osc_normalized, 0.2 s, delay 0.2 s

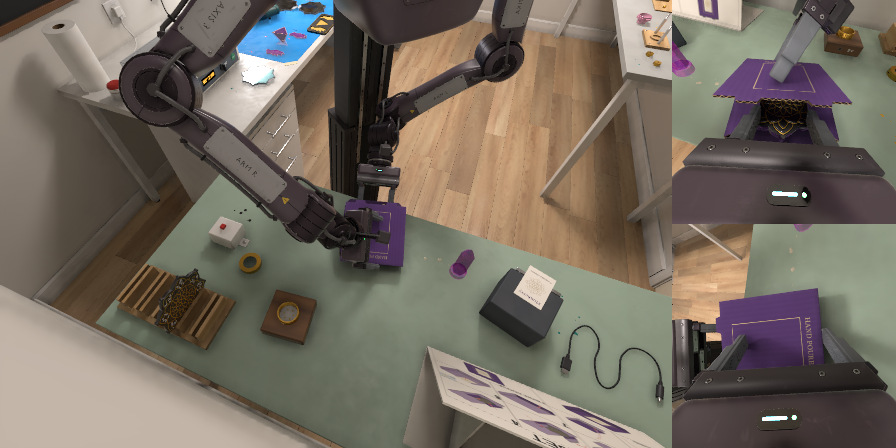R 283 -181 60, -4 62 -79, 74 -51 -44, 108. L 194 -130 50, 69 -50 -53, -59 -81 0, 66. Base. Camera 619 -464 757, -51 26 -82, 47 88 -1

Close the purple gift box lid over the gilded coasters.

[0.000, 0.000, 0.000, 0.000, 0.000, 0.000, -0.96, 0.000, 0.000, -0.017, 0.000, 0.000, 0.000, -0.20, 0.000, 0.000, 0.000]
